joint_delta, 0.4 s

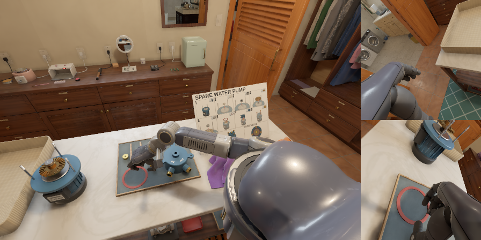R joints 68 59 -94 93 74 -53 -23, 477 -202 61, 0 0 -100, 70 71 1, 20, tips 17 23 107, 17 71 108, 6 44 74, -10 40 66, -21 39 59. L joints 95 86 -59 113 76 -90 33, 379 442 317, 0 0 -100, -94 -35 -1, 96, tips 15 12 123, 21 -106 124, 4 -106 125, -13 -107 122, -28 -104 102. Torso joints 646. Base. Head -43 40. Camera 79 -41 663, 57 -53 -63, -68 -73 0

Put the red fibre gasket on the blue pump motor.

R500468479457492526455499t500500500i500500500m500500500r500500500l500500500 B500500500
